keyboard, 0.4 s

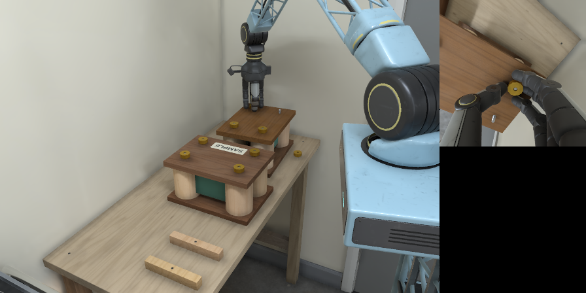R 120 580 1458, 1 100 -1, -2 1 100, 30, tips 0 -23 176, 30 7 178, 0 30 178, -30 9 178. Base. Camera 754, -1 47 88, 100 3 0

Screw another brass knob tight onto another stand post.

> a1 w1 e16 x21 thumb 0 24 -12 index 0 -12 -6 middle 0 -15 -4 ring 0 -12 -5
